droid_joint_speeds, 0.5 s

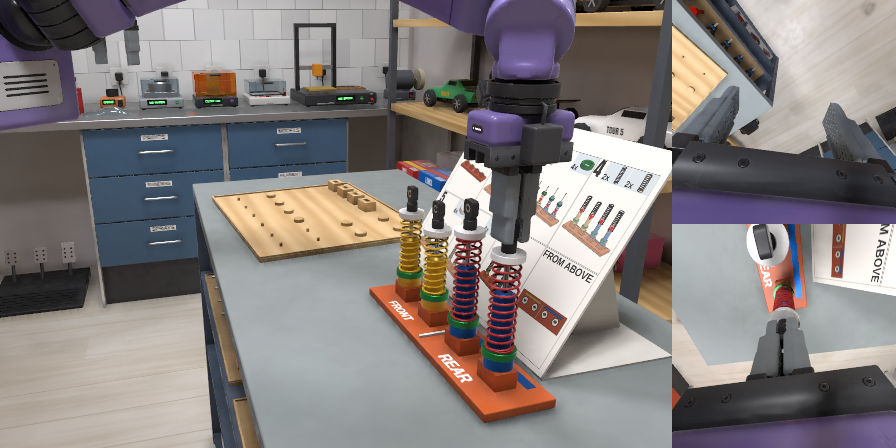R joints 128 58 -78 55 69 -82 53, 133 -824 1018, 0 0 -100, 75 -66 0, 8. L joints 155 13 23 102 -4 -72 49, 490 166 1153, 0 0 -100, 0 100 0, 94. Torso joints 837. Base. Camera -474 -966 1220, 82 48 -31, 50 -86 0

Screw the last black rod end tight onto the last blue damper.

[0.01, 0.01, 0.00, -0.01, 0.00, -0.02, 0.01, 0.68, 0.00, 0.00, 0.00, 0.00, 0.00, 0.00, 0.00, 0.00, 0.000, 0.000, 0.000, 0.000]
